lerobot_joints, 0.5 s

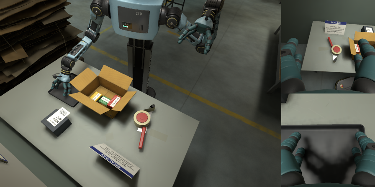R joints -14 25 11 96 20 -44 101, 478 -448 33, 65 -18 -74, -26 -97 0, 105, tips 19 -61 131, 19 61 131, -19 61 131, -19 -60 131. L joints -7 54 69 141 -84 98 -77, 351 359 508, 81 -26 -53, -27 -96 6, 112, tips 19 66 131, 19 -66 131, -19 -66 131, -19 66 131. Torso joints 758. Base. Camera 1009 253 914, -60 -12 -79, -25 97 4
{"right_j1.pos": -14.3, "right_j2.pos": 25.4, "right_j3.pos": 11.1, "right_j4.pos": 96.2, "right_j5.pos": 19.6, "right_j6.pos": -44.4, "right_j7.pos": 101.2, "right_grip.pos": 94, "right_thumb_x.pos": 18.8, "right_thumb_y.pos": -60.5, "right_thumb_z.pos": 131.2, "right_index_x.pos": 18.6, "right_index_y.pos": 60.7, "right_index_z.pos": 131.4, "right_middle_x.pos": -18.6, "right_middle_y.pos": 60.6, "right_middle_z.pos": 131.2, "right_ring_x.pos": -18.6, "right_ring_y.pos": -60.2, "right_ring_z.pos": 131.4, "left_j1.pos": -6.5, "left_j2.pos": 53.6, "left_j3.pos": 69.4, "left_j4.pos": 141.0, "left_j5.pos": -84.3, "left_j6.pos": 98.0, "left_j7.pos": -76.8, "left_grip.pos": 100, "left_thumb_x.pos": 18.6, "left_thumb_y.pos": 66.1, "left_thumb_z.pos": 131.0, "left_index_x.pos": 18.6, "left_index_y.pos": -66.2, "left_index_z.pos": 131.0, "left_middle_x.pos": -18.6, "left_middle_y.pos": -66.2, "left_middle_z.pos": 131.0, "left_ring_x.pos": -18.6, "left_ring_y.pos": 66.1, "left_ring_z.pos": 131.0, "t1.pos": 757.6, "forward.pos": 0.0, "left.pos": 0.0, "turn_left.pos": 0.0}

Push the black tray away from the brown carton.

{"right_j1.pos": -17.1, "right_j2.pos": 30.0, "right_j3.pos": 14.1, "right_j4.pos": 93.7, "right_j5.pos": 27.9, "right_j6.pos": -41.8, "right_j7.pos": 97.1, "right_grip.pos": 94, "right_thumb_x.pos": 18.8, "right_thumb_y.pos": -60.5, "right_thumb_z.pos": 131.2, "right_index_x.pos": 18.6, "right_index_y.pos": 60.0, "right_index_z.pos": 131.3, "right_middle_x.pos": -18.6, "right_middle_y.pos": 60.0, "right_middle_z.pos": 131.2, "right_ring_x.pos": -18.6, "right_ring_y.pos": -60.3, "right_ring_z.pos": 131.3, "left_j1.pos": -6.5, "left_j2.pos": 53.6, "left_j3.pos": 69.4, "left_j4.pos": 141.0, "left_j5.pos": -84.3, "left_j6.pos": 98.0, "left_j7.pos": -76.7, "left_grip.pos": 100, "left_thumb_x.pos": 18.6, "left_thumb_y.pos": 66.1, "left_thumb_z.pos": 131.0, "left_index_x.pos": 18.6, "left_index_y.pos": -66.2, "left_index_z.pos": 131.0, "left_middle_x.pos": -18.6, "left_middle_y.pos": -66.2, "left_middle_z.pos": 131.0, "left_ring_x.pos": -18.6, "left_ring_y.pos": 66.2, "left_ring_z.pos": 131.0, "t1.pos": 757.6, "forward.pos": 0.0, "left.pos": 0.0, "turn_left.pos": 0.0}
